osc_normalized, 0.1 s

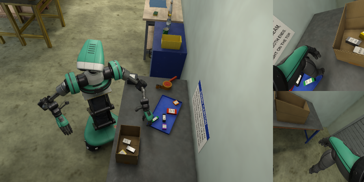R 379 -350 1079, 0 0 -100, 97 26 0, 96, tips 15 -10 123, 21 104 124, 4 104 126, -12 105 122, -28 103 103. L 540 287 961, -10 -15 -98, -96 -26 13, 42, tips 15 -18 124, 24 -75 125, 7 -75 125, -10 -40 66, -21 -39 60. Base. Camera 1302 -220 2457, -58 30 -76, 43 90 3

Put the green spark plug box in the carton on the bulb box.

[0.000, 0.000, 0.000, 0.000, 0.000, 0.000, -1.00, 0.000, 0.000, 0.000, 0.000, 0.000, 0.000, 0.000, 0.000, 0.000, 0.000, 0.000, 0.000, 0.000, 0.000, 0.000, -0.051, 0.107, -0.085, 0.020, 0.008, 0.001, 0.12, 0.000, 0.000, 0.000, 0.000, 0.000, 0.000, 0.000, 0.000, 0.000, 0.000, 0.000, 0.000, 0.000, 0.000, 0.000, 0.000, 0.000, 0.000]
